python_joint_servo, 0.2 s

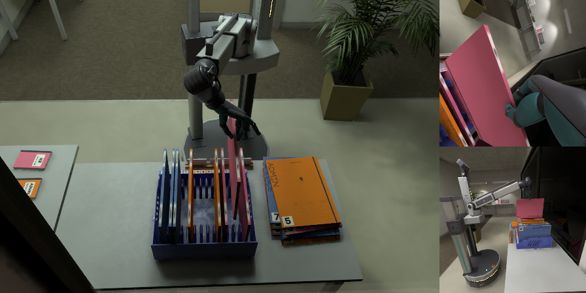R joints 26 109 302 -140 104 62, 776 -228 516, 42 -5 -91, -7 99 -9, 3, tips 21 46 119, 22 66 123, 3 61 123, -16 125 108, -27 76 107. Torso joints 713. Base. Camera 1503 -481 1359, -62 18 -76, 24 97 3
arm.servo_j([0.457, 1.897, 0.302, -2.437, 1.809, 1.087])
arm.gripper.move(0.003)
arm.move_thumb(0.021, 0.046, 0.119)
arm.move_index(0.022, 0.066, 0.123)
arm.move_middle(0.003, 0.061, 0.123)
arm.move_ring(-0.016, 0.125, 0.108)
arm.move_little(-0.027, 0.076, 0.107)
torso.move(0.713)
base.move(0.000, 0.000, 0.000)

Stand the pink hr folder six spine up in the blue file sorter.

arm.servo_j([0.446, 1.903, 0.292, -2.447, 1.784, 1.077])
arm.gripper.move(0.000)
arm.move_thumb(0.024, 0.076, 0.097)
arm.move_index(0.021, 0.049, 0.119)
arm.move_middle(0.004, 0.050, 0.118)
arm.move_ring(-0.016, 0.126, 0.107)
arm.move_little(-0.027, 0.076, 0.108)
